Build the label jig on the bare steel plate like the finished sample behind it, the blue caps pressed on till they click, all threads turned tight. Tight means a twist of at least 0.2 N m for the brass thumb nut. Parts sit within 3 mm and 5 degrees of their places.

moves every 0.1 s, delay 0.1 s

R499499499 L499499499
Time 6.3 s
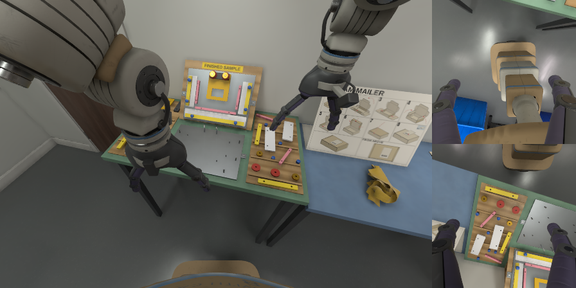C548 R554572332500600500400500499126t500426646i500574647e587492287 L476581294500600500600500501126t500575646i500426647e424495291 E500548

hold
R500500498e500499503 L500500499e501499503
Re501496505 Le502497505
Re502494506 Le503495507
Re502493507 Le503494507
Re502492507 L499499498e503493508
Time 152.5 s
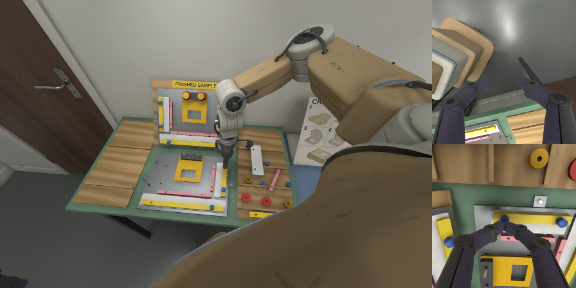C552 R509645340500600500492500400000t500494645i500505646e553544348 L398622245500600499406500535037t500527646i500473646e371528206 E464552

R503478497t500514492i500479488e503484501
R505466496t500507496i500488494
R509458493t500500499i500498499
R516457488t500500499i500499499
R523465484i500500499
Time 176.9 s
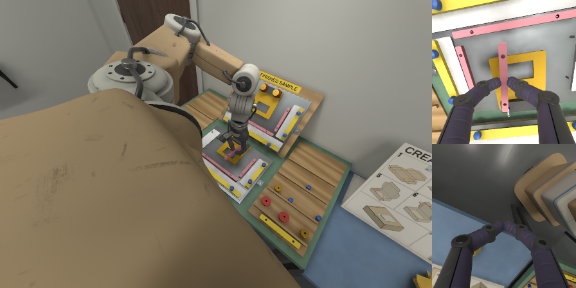C552 R592623192500600500404500529000t500492645i500506646e598531144 L514642357500600498431501573006t500512646i500489646e466544370 E566552

L455507536501494500500
L462513531501495500500
L474515521501497500500
L485513512501498500500
L493507504
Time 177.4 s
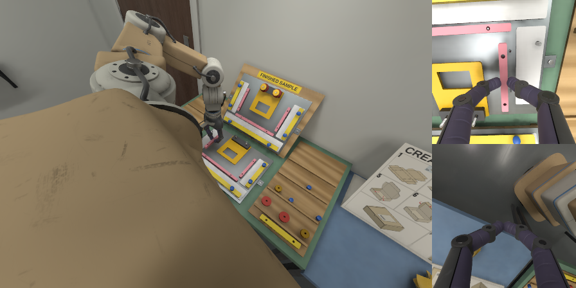C552 R593623192500600500404500529000t500492645i500506646e598531145 L495647373500600499425501566006t500512646i500489646e453543367 E566552

L498501500
L499498499501500500500
hold
hold
hold
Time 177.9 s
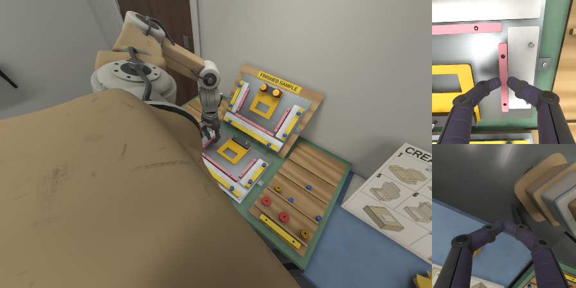C552 R593623192500600500404500529000t500492645i500506646e598531145 L494649374500600500425500566006t500512646i500489646e452544367 E566552

hold
L501499498
L502498497
hold
L501498498
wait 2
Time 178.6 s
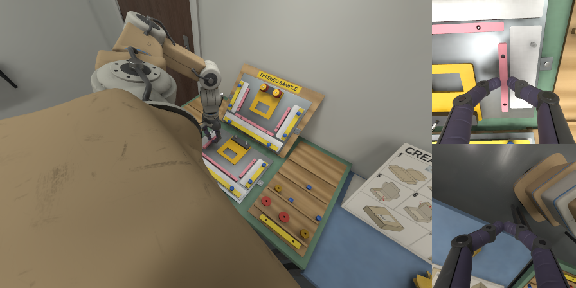C552 R593623192500600500404500529000t500492645i500506646e598531145 L495649373500600500425500566006t500512646i500489646e453544367 E566552

L498500499
L498502498
L498503498
L499503499
L499504499
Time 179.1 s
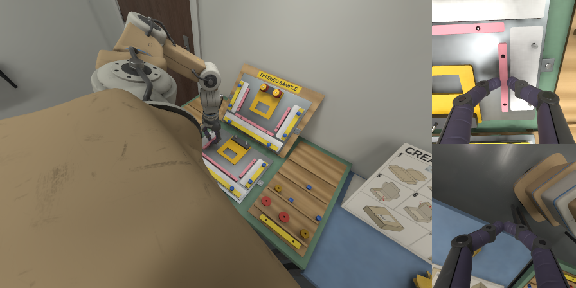C552 R593623192500600500404500529000t500492645i500506646e598531145 L494650373500600500425500566006t500512646i500489646e454544368 E566552

L500504499
L500502499
hold
L499499499
hold
hold
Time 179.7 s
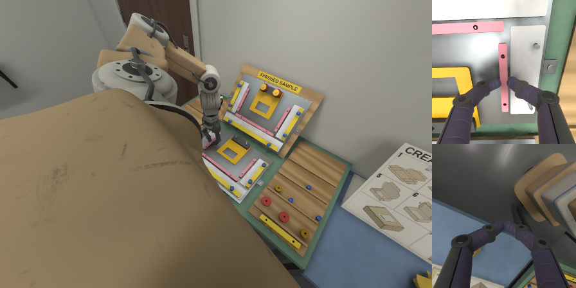C552 R593623192500600500404500529000t500492645i500506646e598531145 L494652373500600500425500566006t500512646i500489646e454545368 E566552

hold
Lt500496499i500506498
L500497498t500501500i500501500
Lt500502500i500498500
L499496499t500504500i500496500
L499491499t500509500i500490500
L500484497500501499500i500491500
L506480487500504499500t500505500
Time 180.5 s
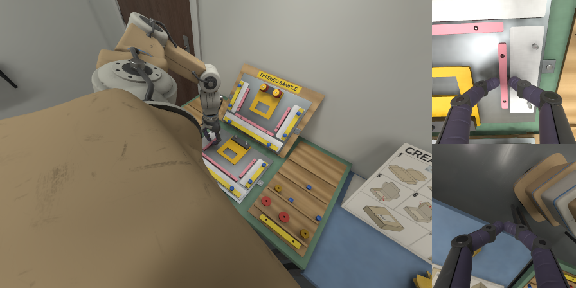C552 R593623192500600500404500529000t500492645i500506646e598531145 L494650373500600500425500566019t500519646i500483647e452544367 E566552

L513480475500507500500
L522487461499513500500i500499500
L528494452499518499500e530503507
L530498446499522499500
L531498445498525499500
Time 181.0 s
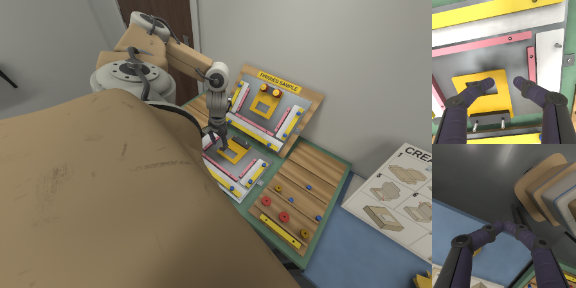C552 R593623192500600500404500529000t500492645i500506646e598531145 L503644359501600499438501578027t500522646i500478647e458544369 E566552

L530499444497528499500
L531499444497529499500e560508497
L531499444497531500500
L531498445497531500500
L531498445497531500500
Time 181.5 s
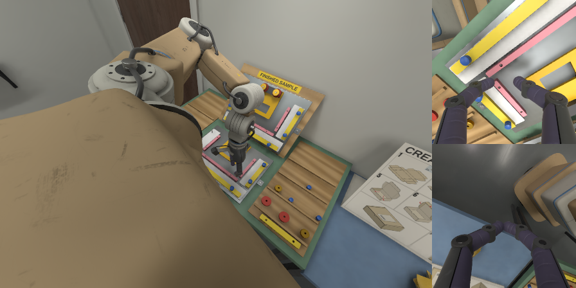C552 R593622192500600500404500529000t500492645i500506646e598530145 L520644328501600495488505599027t500522646i500478647e493549367 E566552

L531499444497531500500
L531499445498530500500e562505464
L531498444498529500500e559502458
L531498444498527500500e553501454
L530499446498523501500
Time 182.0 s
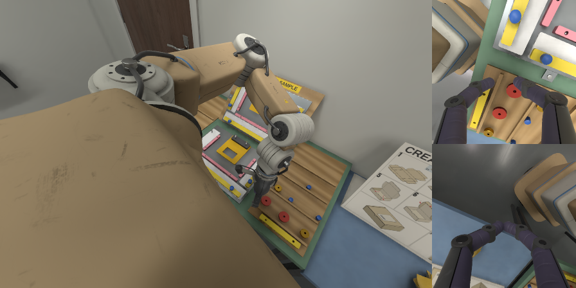C552 R592622192500600500404500529000t500492645i500506646e597530145 L536643300496600492540509591027t500522646i500478647e523551348 E566552

L527499451498519501500
L523500458498515500500
L516502470499510500500
L509504481499506500500
L503502492
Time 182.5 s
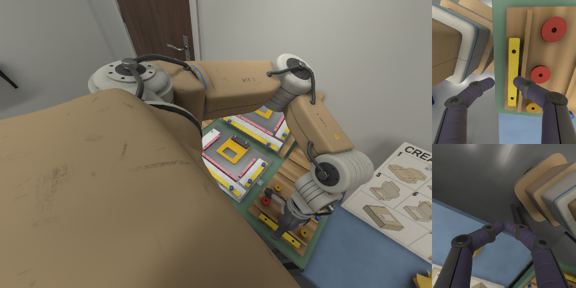C552 R592622192500600500404500529000t500492645i500506646e597530145 L548644279492599491564512576027t500522646i500478647e536553329 E566552

L500500498
L499499501500500499500
hold
Ri500498499 L499500501
L501503503
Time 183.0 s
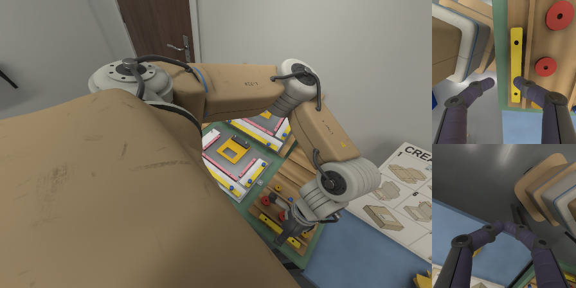C552 R592622192500600500404500529000t500492645i500506646e597530145 L549645278492599491565512575027t500522646i500478647e536553329 E566552

L502508506
Ri500497499 L502511507
L502512506
L501511503
L499508501
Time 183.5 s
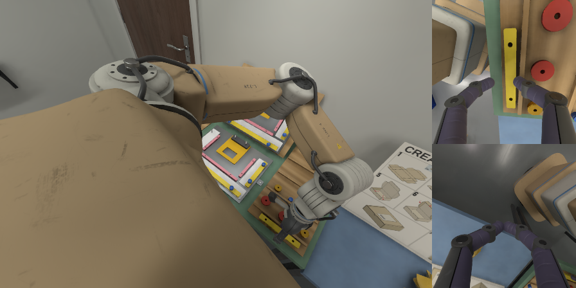C552 R592622192500600500404500529000t500492645i500506646e597530145 L551650280492599491565512575027t500522646i500478647e535556329 E566552

L497505498
L495504496
L493504495500500500500t500501501
L493504493
L492504493
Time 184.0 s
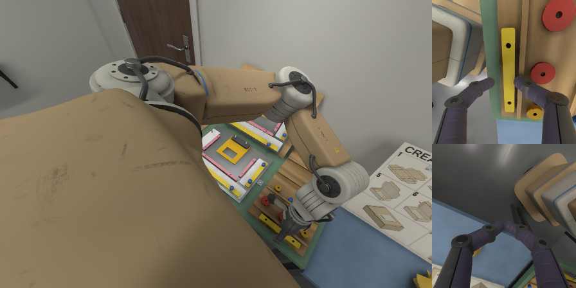C552 R592622192500600500404500529000t500492645i500506646e598530145 L551651280493599492565510576028t500523646i500478647e536557328 E566552

L491504493
L492502494
L492502494
L494497496500500500500t500497500
L496491498502500498500t500494500
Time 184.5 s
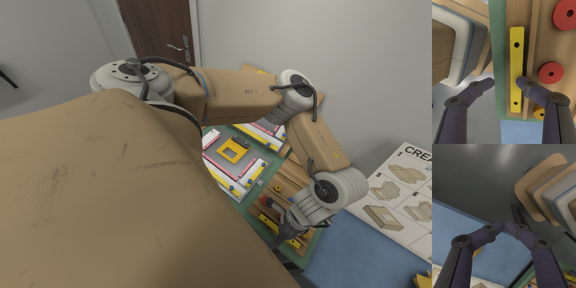C552 R592622192500600500404500529000t500492645i500506646e597530145 L549651277494600492565510576031t500526647i500478647e536558327 E566552

L500486501505500495500t500495499
L501485502507500494500t500499500e508483491
L500490502505500496500e507485491
hold
Lt500501500
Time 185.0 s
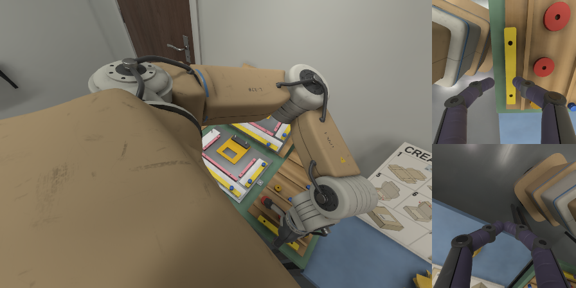C552 R592623192500600500404500529000t500492645i500506646e597530145 L549647277501600500565500576026t500521646i500478647e539553323 E566552

hold
hold
hold
L498499501
L496499502
hold
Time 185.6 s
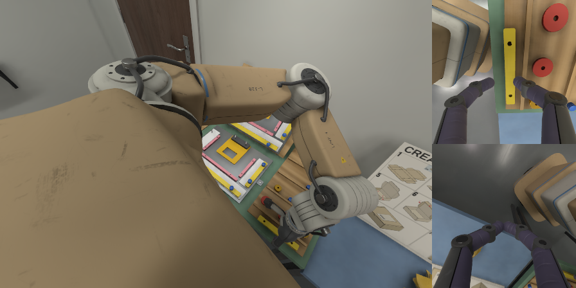C552 R592623192500600500404500529000t500492645i500506646e597530145 L548647278500600500565500576027t500522646i500478647e539552324 E566552

hold
L499499500
hold
L499497500
L498490500
L498484501500503500500e504481498
L498481501500510500500e505474497
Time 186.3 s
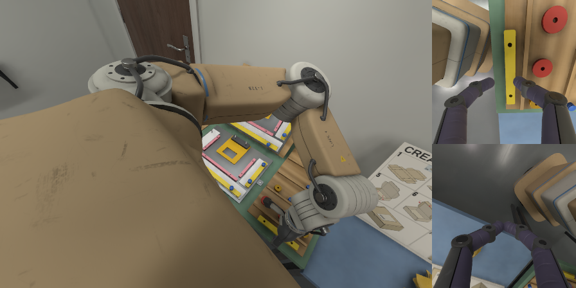C552 R592623192500600500404500529000t500492645i500506646e597530145 L548645278500600500565500576027t500522646i500478647e539549324 E566552

L499482501500519500500
Rt500503500 L499485501500528500500
L499489501500534500500
Rt500503499i500496499 L498492501500535500500
Ri500496499 L498492501500535500500
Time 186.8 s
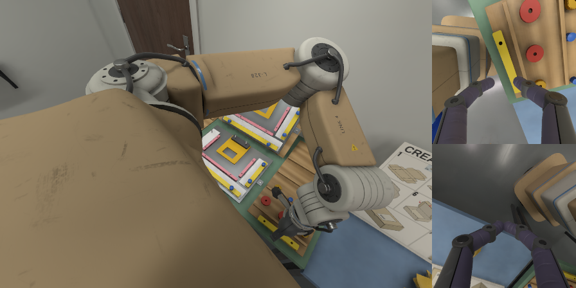C552 R592622192500600500404500529000t500493646i500506646e597530145 L548638278501600500588499547027t500522646i500478647e540541323 E566552

L498491500500536500500
L498491500500535500500
L498492500500533500500
L499492501500529500500
L499493501500521500500
